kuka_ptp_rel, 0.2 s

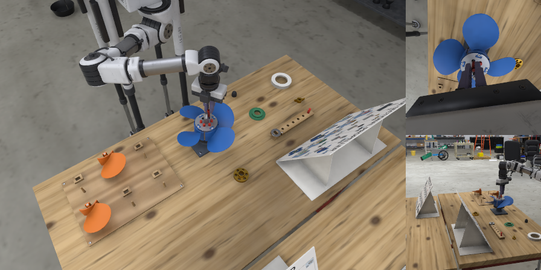R joints 65 99 -76 120 -75 97 -64, 641 -25 175, 0 1 -100, 85 52 0, 9. Torso joints 638. Base. Camera 1177 -411 952, -48 32 -82, 57 82 -1

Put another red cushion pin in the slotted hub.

PTP_REL {A1 -0.04, A2 -0.41, A3 -0.67, A4 0.41, A5 -0.65, A6 -0.43, A7 0.25}
GRIP(0.0)
